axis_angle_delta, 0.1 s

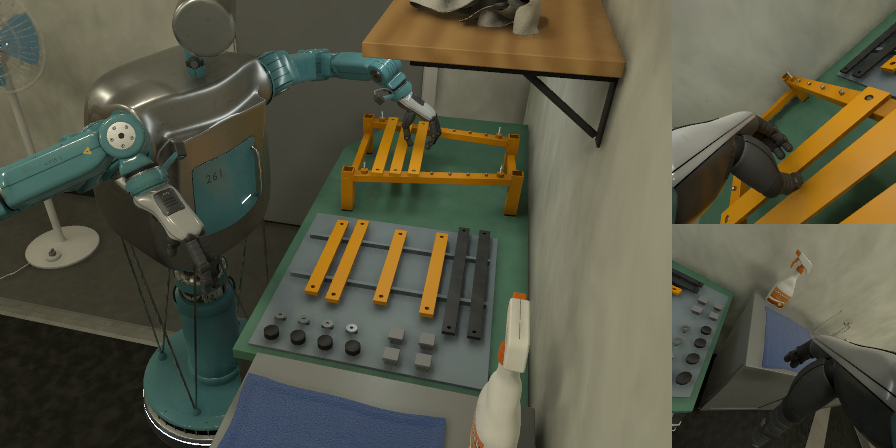R 401 -340 263, 0 0 -100, 98 -21 0, 96, tips 15 -12 123, 21 106 124, 4 106 125. L 382 496 129, 1 -1 -100, -92 -39 0, 32, tips 15 -23 124, 24 -71 126, 6 -70 125. Base. Camera 1017 -815 852, -47 68 -57, 82 57 -1

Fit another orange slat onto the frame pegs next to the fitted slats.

right position: 0.0 0.0 0.0; index: 0.0 0.0 0.0
left position: 0.1 -0.3 2.3; rotation: 0.42 -0.90 -0.11 0.1; gripper: 3.6; thumb: 0.0 0.3 0.0; index: 0.0 -0.1 0.0; middle: 0.0 -0.1 0.0
base: 0.0 0.0 0.0
